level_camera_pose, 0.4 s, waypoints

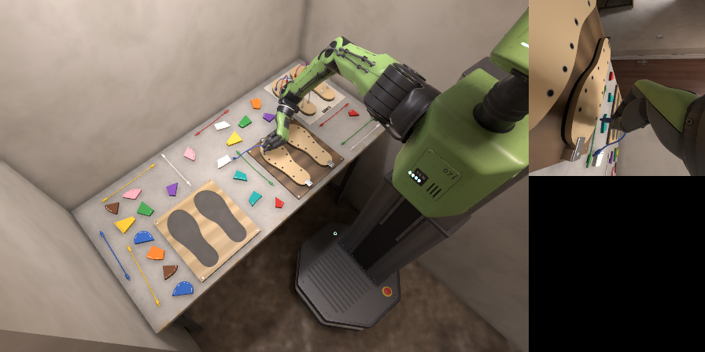R 17 1036 712, -73 60 -33, 34 -10 -94, 0, tips 15 39 125, 16 54 126, 7 44 68, -10 41 60. Base. Camera 1105, 1 87 49, 100 -1 0
R504759428427560467534490406000t500500500i500500500m500500500r500500500 B500500500

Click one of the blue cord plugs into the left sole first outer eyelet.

R504761428426560470531490405000t500510497i501493498m500500499
